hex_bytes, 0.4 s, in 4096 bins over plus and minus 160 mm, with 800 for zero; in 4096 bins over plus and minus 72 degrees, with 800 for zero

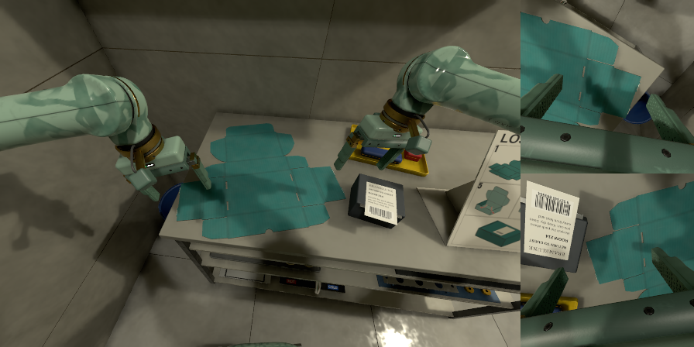R 242 357 329, -17 98 -2, -97 -18 -15, 110. L -175 362 259, 17 98 2, -97 18 -14, 110. Base. Head -2 50. Camera 534, 0 77 64, 100 0 0

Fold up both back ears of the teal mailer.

53789FA4883080580260D5207E8A097D98067FE700800800800800800
